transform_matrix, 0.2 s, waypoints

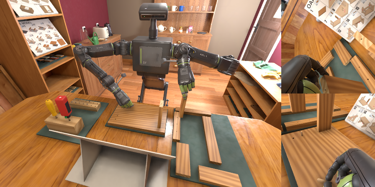R 373 -66 824, -33 40 -86, 76 64 1, 0, tips 17 36 106, 19 53 108, 7 43 68, -10 41 60, -21 40 54. L 425 245 1000, -1 29 -96, -100 -1 1, 37, tips 15 -10 125, 15 -82 125, 6 -44 67, -10 -42 59, -22 -41 54. Base. Camera 1055 164 1397, -81 -20 -56, -24 97 0
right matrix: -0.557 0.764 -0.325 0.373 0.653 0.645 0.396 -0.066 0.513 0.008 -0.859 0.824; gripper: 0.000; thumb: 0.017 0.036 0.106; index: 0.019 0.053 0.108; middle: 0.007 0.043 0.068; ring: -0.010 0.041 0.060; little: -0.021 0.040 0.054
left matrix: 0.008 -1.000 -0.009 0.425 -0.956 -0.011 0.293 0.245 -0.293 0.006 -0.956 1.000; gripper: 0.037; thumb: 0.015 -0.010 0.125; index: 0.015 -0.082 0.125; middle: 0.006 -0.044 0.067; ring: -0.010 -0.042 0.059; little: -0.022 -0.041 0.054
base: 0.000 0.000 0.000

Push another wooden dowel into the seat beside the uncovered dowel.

right matrix: -0.557 0.763 -0.327 0.373 0.653 0.646 0.396 -0.066 0.513 0.008 -0.858 0.828; thumb: 0.018 0.039 0.105; index: 0.019 0.051 0.107; middle: 0.006 0.043 0.068; little: -0.020 0.040 0.055
left gripper: 0.023; thumb: 0.015 -0.016 0.124; index: 0.015 -0.075 0.125; little: -0.021 -0.041 0.054
